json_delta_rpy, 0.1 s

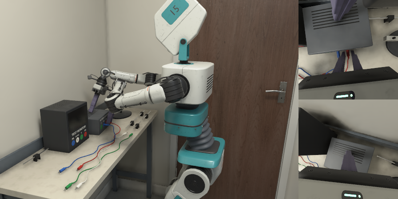R 662 0 118, 19 41 -89, 35 -88 -33, 0. L 551 -35 50, 30 7 -95, 22 -97 0, 24. Base. Camera -253 1155 561, 39 -89 -25, -91 -41 1

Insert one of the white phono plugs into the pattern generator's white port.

{"left": {"position": {"x": -5.8, "y": -0.1, "z": 10.0}}}
